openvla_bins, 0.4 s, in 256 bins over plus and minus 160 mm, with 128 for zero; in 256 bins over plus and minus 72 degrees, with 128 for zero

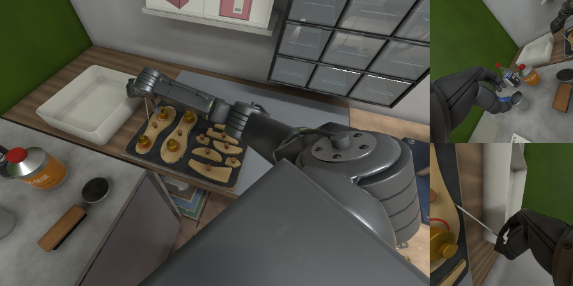R -265 -185 732, 8 -19 98, -99 5 9, 0, tips 14 33 91, 16 44 92, 6 37 59, -8 34 53, -18 33 48. L -483 196 250, -14 27 95, 40 90 -19, 30, tips 13 -18 105, 20 -61 106, 6 -61 106, -8 -34 55, -18 -33 50. Base. Head -40 56. Camera 600, 0 -56 -83

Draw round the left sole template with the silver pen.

152 109 141 128 133 150 0 128 128 128 128 128 128 128 128 128 128 128 128 128 128 128 128 128 128 128 128 128 96 128 128 128 128 128 128 128 128 128 128 128 128 128 128 128 128 128 128 128 128
